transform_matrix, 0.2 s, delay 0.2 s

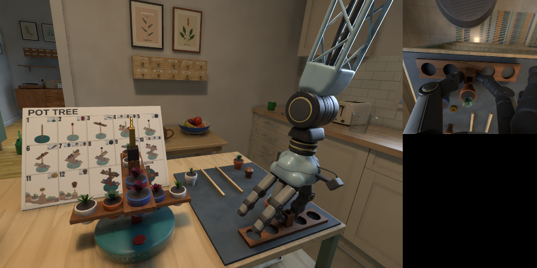R 496 -78 54, 1 2 -100, 24 97 2, 20, tips 0 -23 176, 30 124 158, 0 20 179, -30 124 158. Camera 285 389 399, 75 -59 -29, -60 -80 5
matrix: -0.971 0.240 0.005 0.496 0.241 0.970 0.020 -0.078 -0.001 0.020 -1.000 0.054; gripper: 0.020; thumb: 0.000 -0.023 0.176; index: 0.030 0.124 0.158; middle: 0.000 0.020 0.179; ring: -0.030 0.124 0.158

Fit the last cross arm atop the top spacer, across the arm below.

matrix: -0.971 0.240 0.006 0.498 0.240 0.970 0.019 -0.075 -0.001 0.020 -1.000 0.087; gripper: 0.003; thumb: 0.000 -0.007 0.170; index: 0.030 0.110 0.168; middle: 0.000 -0.005 0.168; ring: -0.030 0.110 0.169
